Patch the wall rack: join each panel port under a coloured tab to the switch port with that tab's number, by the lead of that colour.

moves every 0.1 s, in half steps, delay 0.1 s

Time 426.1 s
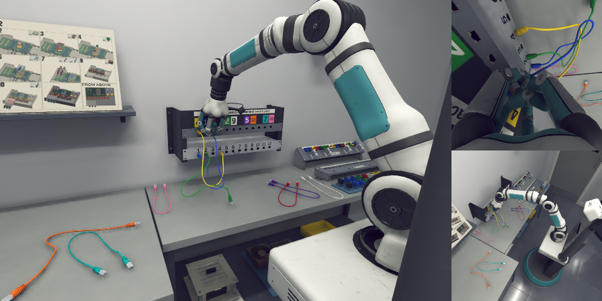C516 R488551481482595525422501438005t500496640i486505615m506510639r492515642l520507590e556475382

R506500501500502500500
R504498499500506500500
R502498499500508500500
R500498500500508500500
R500498500500508500500
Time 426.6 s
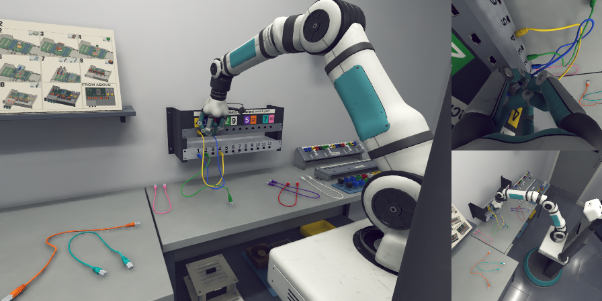C516 R488551481483595525420502440005t500497640i486505615m506509639r493516642l520507590e556475382

R500498500500508500500
R500498500500508500500
R500498500500508500500
R499498498501508502500t500514489m498493496r502487495
R499498498501510502500t500513490
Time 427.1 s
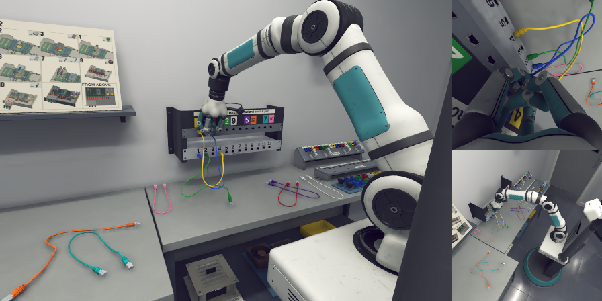C516 R487551481485595526416502445005t500496640i486505615m506509639r493516642l520507590e555475383

R499496498500510500500r502487496
R499498498498508501500
R497498499498508501500r502488496
hold
hold
